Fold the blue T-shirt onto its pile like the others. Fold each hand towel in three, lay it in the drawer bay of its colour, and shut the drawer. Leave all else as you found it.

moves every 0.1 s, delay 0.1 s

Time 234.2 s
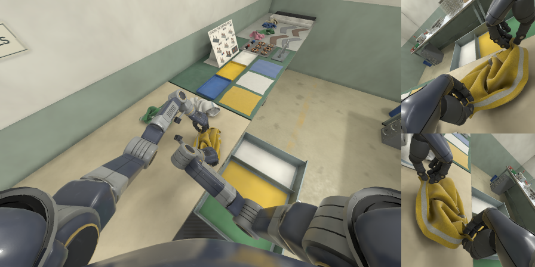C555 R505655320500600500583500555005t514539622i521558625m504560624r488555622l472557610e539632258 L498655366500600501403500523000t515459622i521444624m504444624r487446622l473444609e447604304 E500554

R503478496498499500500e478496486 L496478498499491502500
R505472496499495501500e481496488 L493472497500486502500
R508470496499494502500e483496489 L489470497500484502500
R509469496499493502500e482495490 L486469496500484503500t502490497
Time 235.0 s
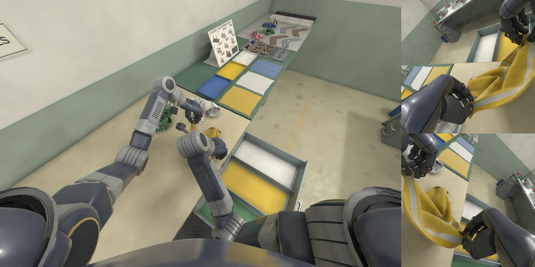C555 R510631317496600496575506566005t515539622i521558625m504560624r488555622l472557610e521628248 L488631364495600499402495482000t514459622i521443624m504443624r487446622l473444609e439610300 E500554

R508470495499493501500e475487499 L487471490500484503500m500504499
R508470495499492501500e472483499 L489470489499484502500t503489496
R508469496499490501500i500491497e468479501 L490469487498484502500
R509469498498489501500e466475503 L491468485498484502500i500507498r500501500l500501500
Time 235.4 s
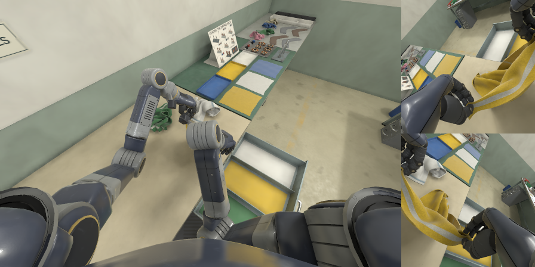C555 R514618315494600493566510574005t515539623i521558625m504560624r488555622l472557610e510622247 L482618360492600496410491458000t513459622i521444625m504444625r487447622l473445609e436611298 E500554

R509468499498488501500e465470506 L491467485499484502500m500504499
R510468500498488500500r500499500e465465508 L491467484499484502500
R511469502499488500500e466461509 L490468482498484502500t503488496e494488509
R512471502499489501500m500497499e468456511 L490468482498484502500i499507497m500504498e488484511
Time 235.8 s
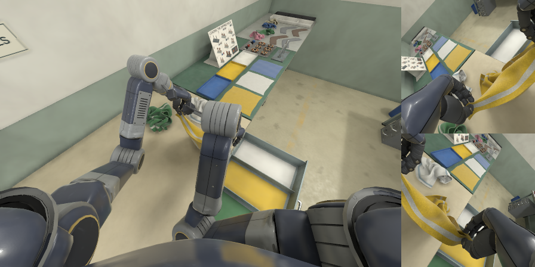C555 R518603316494599488552513585005t516539623i521558625m504560624r488555622l472557610e494608249 L478604353491599492423488437000t513459622i521445625m504444625r487448622l472446609e435608300 E500554

R511472503498489501500e472453511 L490470482498484502500m500505498r500501500l500501500e478479511
R511474504498488501500e477452512 L492473481498484502500t504487495e466472510
R510478505499488501500e483455512 L493477481498484502500e461467508
R509481505499488500500e487459512 L493481482498484501500m501505498e463466506
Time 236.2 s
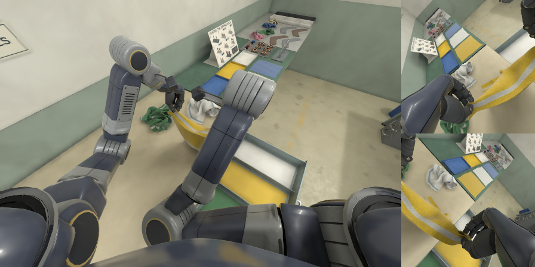C555 R523592317494599485536516592005t517539623i521558625m504559624r488554622l472557610e482588254 L473592345490599488442484420000t513459623i521445625m503444625r487449622l472447609e425599305 E500554

R508485506498487500500e491460512 L493485482498484501500e467468503
R507488507497487501500e494461512 L494489482497483501500e472468500
R506491508497486500500e497464513 L495492481496483501500e475468499
R505493509497486500500e500470515 L497493479496484501500e478468498
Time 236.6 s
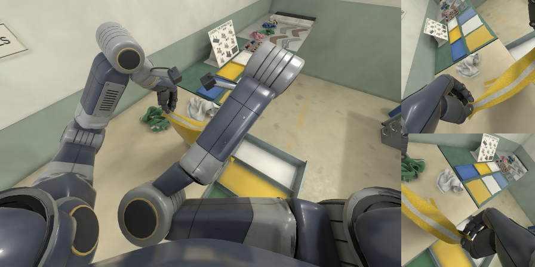C555 R526585321497598480517520596005t517539623i521558625m504559624r488554622l472557610e478570259 L470586337492598482464481409000t512459623i521445625m504444625r487449622l472447609e411585306 E500554

R504494510497486501500e502471514 L498493478496484501500e482468498
R503495509497486501500e503471512 L499494480496485501500e485469497
R502498506498489500500e503481510 L499497483497488501500e489477498
R502499504499493500500 L499498488498492500500e494486498
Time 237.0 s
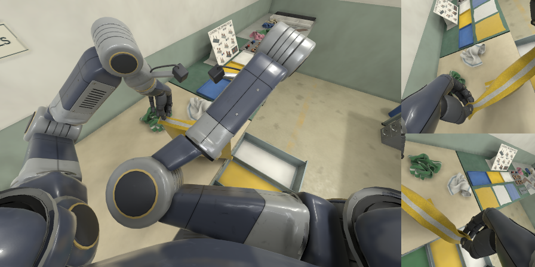C555 R527584325501597475496525597005t518539623i521558625m504559624r488554622l472557610e478556265 L468584328496597475486475404000t512459623i521445624m504444625r487449622l472447609e402571305 E500554

R502499501499497500500 L500499494499496500500e497494499
R501499500 L501499498
hold
hold
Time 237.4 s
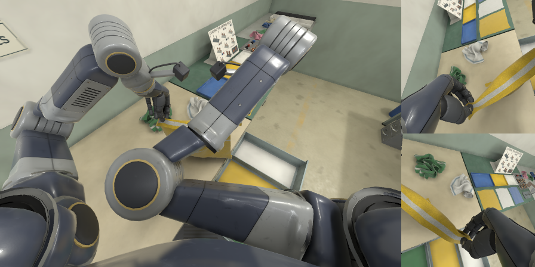C555 R527583326503596474492527596005t518539623i521558625m504559624r488554622l472557610e479553267 L468583326497597474492474404000t512459623i521445624m504444625r487449622l472447609e400566305 E500554

hold
hold
R501499498 L502499499
R502499498
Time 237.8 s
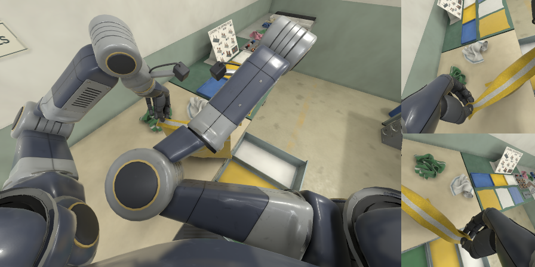C555 R527583326503596474492526596005t518539623i521558625m504559624r488554622l472557610e479553267 L468583326497597474491474404000t512459623i521445624m504444625r487449622l472447609e400566305 E500554

hold
hold
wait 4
R501498498e500497501 L502498499e500498500
R501493498e500492501 L502493499e500493500
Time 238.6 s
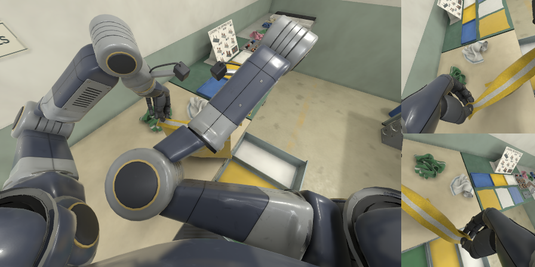C555 R527583326503596474492526596005t518539623i521558625m504559624r488554622l472557610e479553267 L468583326497597474491474404000t512459623i521445624m504444625r487449622l472447609e401566305 E500554

R501487499e500487501 L501486498e500487500
R501481499e501482501 L501481498e500482500
R501475499e501479503 L501475499e501479501
R501474498e501477503 L501474499e502478501
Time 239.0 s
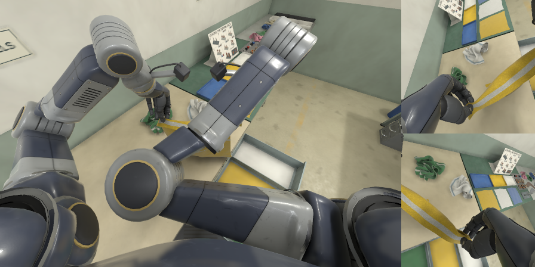C555 R527582326503596474492526596005t518539623i521558625m504559624r488554622l472557610e479553267 L468583326497597474491474404000t512459623i521445624m504444625r487449622l472447609e401566305 E500554

R502476499e501477502 L501476498e500477500
R501481499e501480501 L501480498e500480500
R501485499e500484501 L501484499e500485500
R501483498e500483501 L502483499e500484500
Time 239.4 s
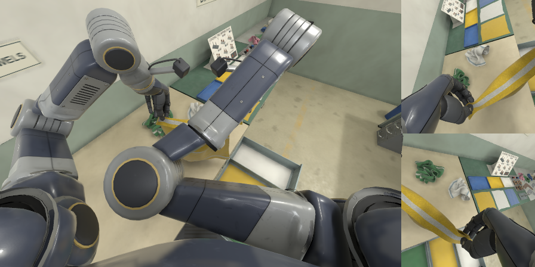C555 R527581326503596474492526596005t518539623i521558625m504559624r488554622l472557610e479552267 L468581326497597474491474404000t512459623i521445624m504444625r487449622l472447609e401565305 E500554

R502479498e501479502 L502479499e500479500
R501478499e501478502 L501478498e500479500
R501478499e501479502 L501478498e500480500
R501480499e500480501 L501480499e500481500
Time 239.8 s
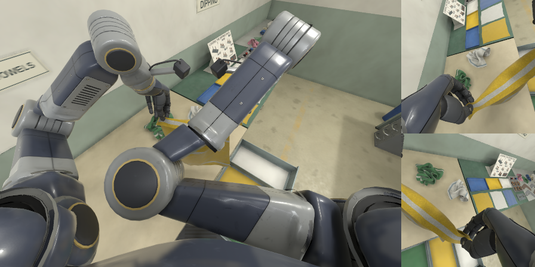C555 R527581326503596474492526596005t518539623i521558625m504559624r488554622l472557610e479553267 L468582326497597474491474404000t512459623i521445624m504444625r487449622l472447609e401565305 E500554

R501481498e500480501 L501480499e500481500
R501479498e500479501 L501479499e500479500
R502480499e500479501 L502480498e499480499
R502485499e500482501 L502485498e499484498
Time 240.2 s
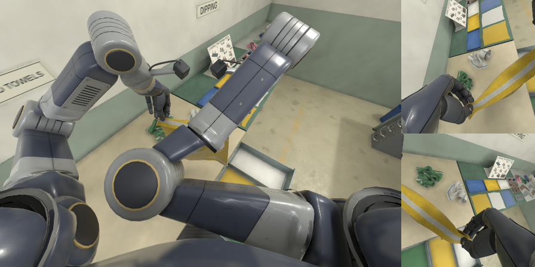C555 R527582326503596474492526596005t518539623i521558625m504559624r488554622l472557610e479553267 L468582326497597474491474404000t512459623i521445624m504444625r487449622l472447609e401565305 E500554

R501493498 L501492499e499491499
R501498498
hold
hold
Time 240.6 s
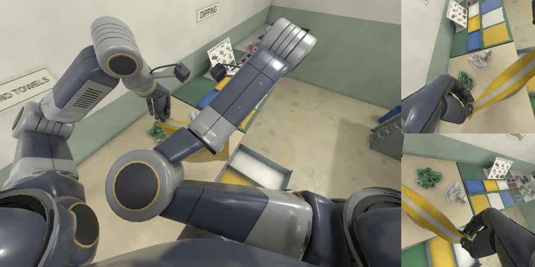C555 R527583326503596474492526596005t518539623i521558625m504559624r488554622l472557610e479554267 L468583326497597474491474404000t512459623i521445624m504444625r487449622l472447609e400566305 E500554

hold
hold
hold
hold
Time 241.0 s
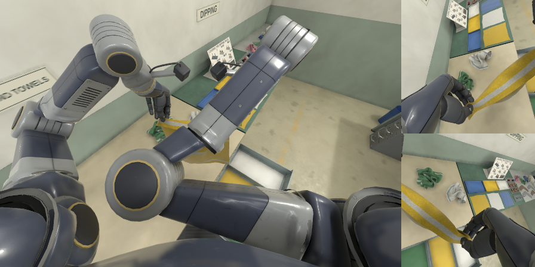C555 R527583326503596474492526596005t518539623i521558625m504559624r488554622l472557610e479553267 L468583326497597474491474404000t512459623i521445624m504444625r487449622l472447609e401566305 E500554

R501499499
hold
hold
hold
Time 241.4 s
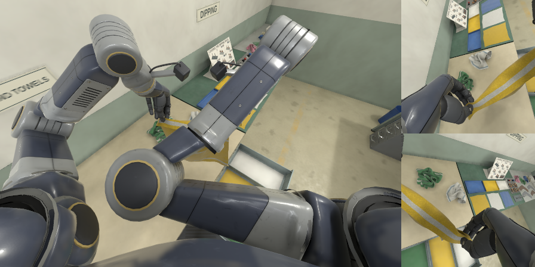C555 R527583326503596474492526596005t518539623i521558625m504559624r488554622l472557610e479553267 L468583326497597474491474404000t512459623i521445624m504444625r487449622l472447609e401566305 E500554

hold
hold
hold
hold
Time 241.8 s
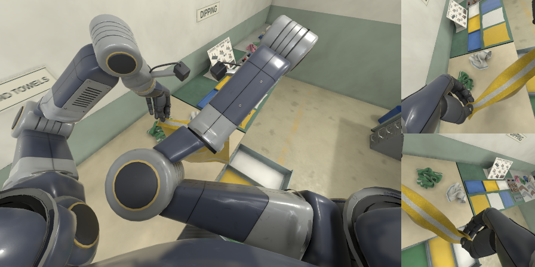C555 R527583326503596474492526596005t518539623i521558625m504559624r488554622l472557610e479553267 L468583326497597474491474404000t512459623i521445624m504444625r487449622l472447609e401566305 E500554

hold
hold
hold
hold
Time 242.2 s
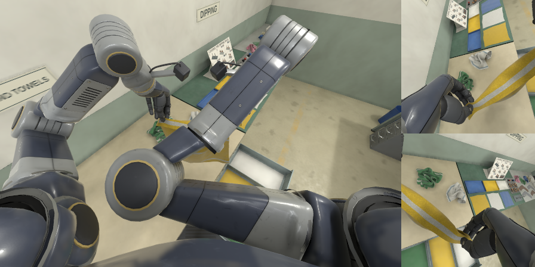C555 R527583326503596474492526596005t518539623i521558625m504559624r488554622l472557610e479553267 L468583326497597474491474404000t512459623i521445624m504444625r487449622l472447609e401566305 E500554

hold
hold
hold
hold
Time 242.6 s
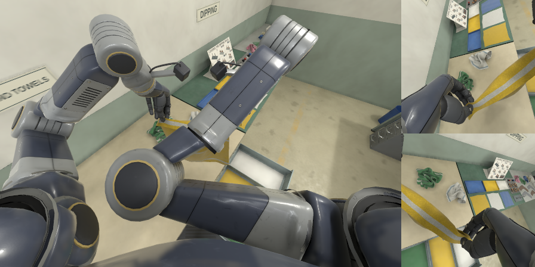C555 R527583326503596474492526596005t518539623i521558625m504559624r488554622l472557610e479553267 L468583326497597474491474404000t512459623i521445624m504444625r487449622l472447609e401566305 E500554

hold
hold
hold
hold
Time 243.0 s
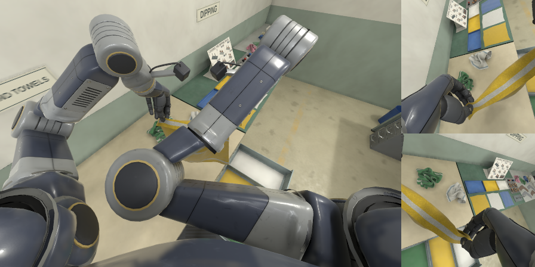C555 R527583326503596474492526596005t518539623i521558625m504559624r488554622l472557610e479553267 L468583326497597474491474404000t512459623i521445624m504444625r487449622l472447609e401566305 E500554

hold
hold
hold
hold
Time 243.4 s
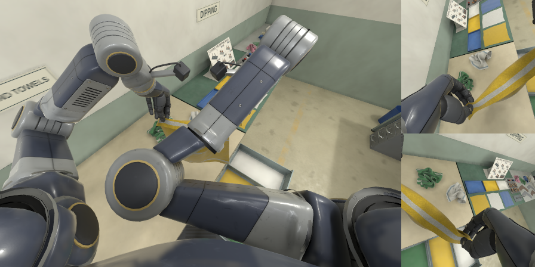C555 R527583326503596474492526596005t518539623i521558625m504559624r488554622l472557610e479553267 L468583326497597474491474404000t512459623i521445624m504444625r487449622l472447609e401566305 E500554

hold
hold
Re501506505
Re502512508
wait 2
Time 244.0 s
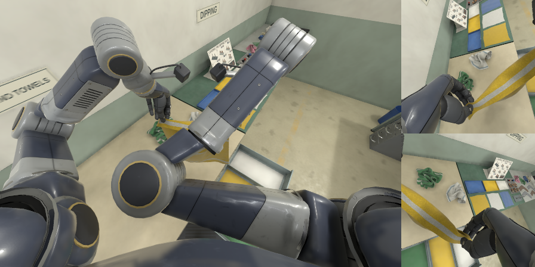C555 R527583326503596474492526596005t518539623i521558625m504559624r488554622l472557610e479557268 L468584326497597474491474404000t512459623i521445624m504444625r487449622l472447609e400566305 E500554

hold
hold
B499500501
B497500507
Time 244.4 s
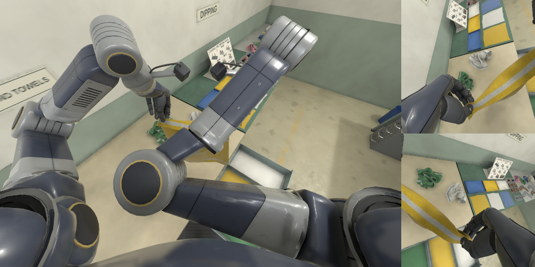C555 R527583326503596474492526596005t518539623i521558625m504559624r488554622l472557610e479557268 L468583326497597474491474404000t512459623i521445624m504444625r487449622l472447609e401566305 E500554

B494500517
B490501527
B486501536
B483500545
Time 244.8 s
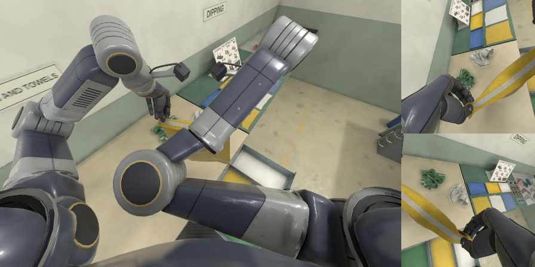C555 R527583325502596474492527596005t518539623i521558625m504559624r488554622l472557610e479557267 L468583326497596474491474404000t512459623i521445624m504444625r487449622l472447609e400566304 E500554

B480500553
B477501560
B475501566
B473500571
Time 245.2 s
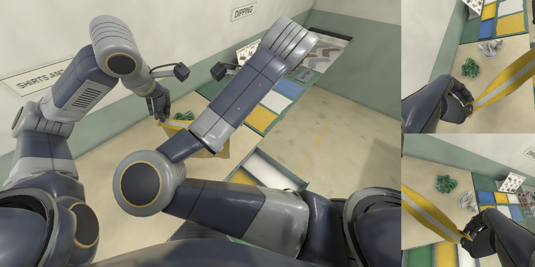C555 R527583325503596474492526596005t518539623i521558625m504559624r488554622l472557610e479557268 L468583326497597474491474404000t512459622i521445624m504444625r487449622l472447609e401566304 E500554

B472499574
B471500577
Rl501499500 B470500579
B470500578
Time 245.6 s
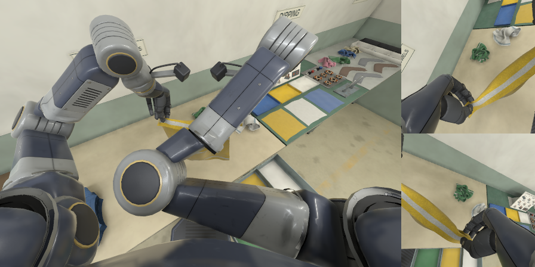C555 R527583325503596474492527596005t519539623i521558625m504559624r488554622l472557610e479557268 L469583326497597474491474404000t512459622i521445624m504444625r487449622l472447609e401566305 E500554

B471500577
B472500574
B473500570
B475500566
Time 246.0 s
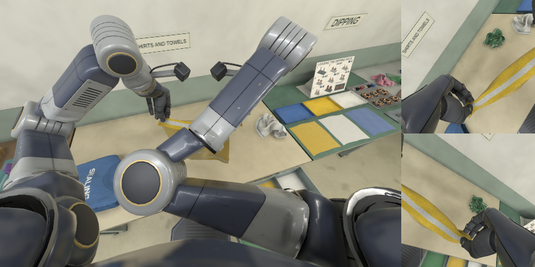C555 R528583326503596474492526596005t519539623i521558625m504559624r488554622l473556610e480557269 L469583326497597474491474404000t511459622i521445624m504444625r487449622l472447609e401566305 E500554

Lt505488496 B478500560
Rt498512496 B481500552
B483501544
Ri499490497 B486501536
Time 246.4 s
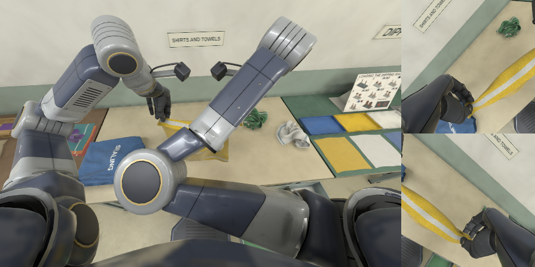C555 R528583326503596474492526596004t519540623i521559625m504559624r488554622l473556610e480557269 L469583326497597474491474404000t511459623i521445624m504443625r487449622l472447609e401566306 E500554

Rm501497500r500499500 B490500527
Rm501497499 B494500517
Rt498512495i500489496l500499500
Rt498513495m500497499
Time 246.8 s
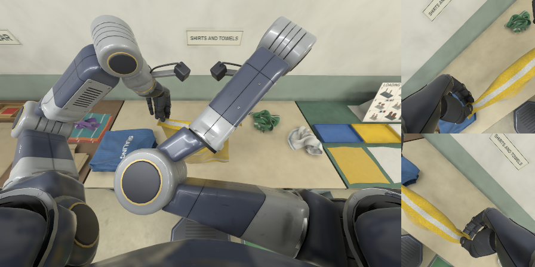C555 R528583326503596474492526596004t519540623i520559626m504558625r488554622l473556610e480557270 L469583326497597474491474404000t511458623i521445624m504443626r487449622l472447609e401566306 E500554

hold
hold
hold
Rr500499500
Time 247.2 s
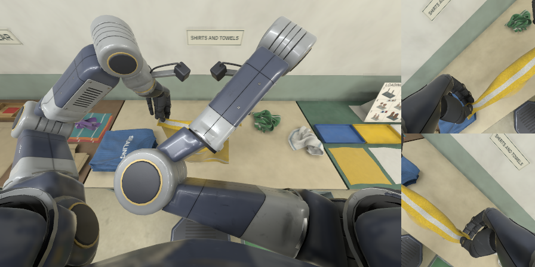C555 R527583326503596474492527596004t520540623i521558626m504558625r488553622l473555610e479557268 L468583326497596474491474404000t511458623i521445624m504443626r487449622l472447609e400566304 E500554

hold
hold
hold
hold
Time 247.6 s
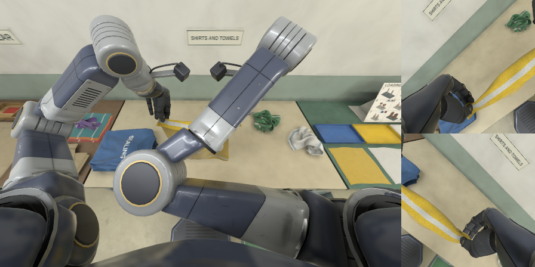C555 R527583326503596474492526596004t520540623i521558626m504558625r488552622l473555610e479557269 L468583326497597474491474404000t511458623i521445624m504443626r487449622l472447609e401566305 E500554

hold
hold
hold
L501499498
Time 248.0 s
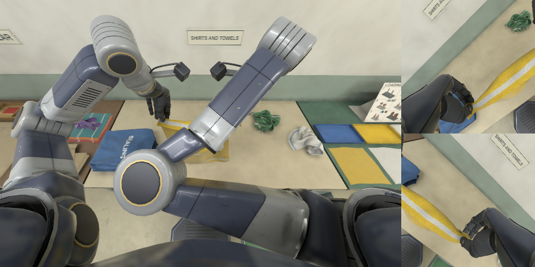C555 R527583326503596474492526596004t520540623i521558626m504558625r488552622l473555610e479557268 L468583326497597474491474404000t511458623i521445624m504443626r487449622l472447609e401566305 E500554

hold
hold
hold
hold
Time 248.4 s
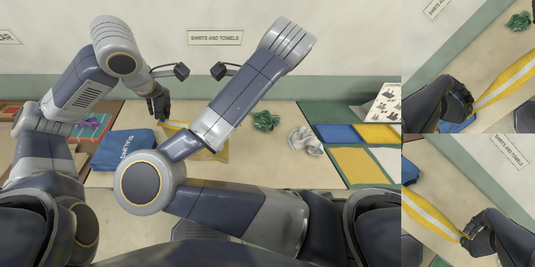C555 R527583326503596474492526596004t520540623i521558626m504558625r488552622l473555610e479557268 L468583326497597474491474404000t511458623i521445624m504443626r487449622l472447609e401566305 E500554

hold
hold
hold
hold
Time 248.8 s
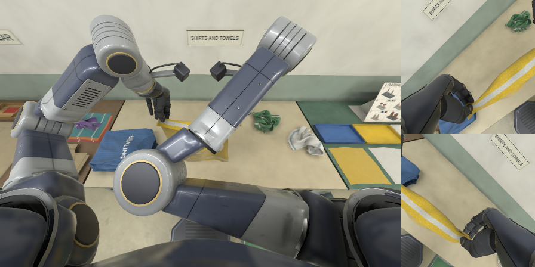C555 R527583326503596474492526596004t520540623i521558626m504558625r488552622l473555610e479557268 L468583326497597474491474404000t511458623i521445624m504443626r487449622l472447609e401566305 E500554

hold
hold
hold
hold
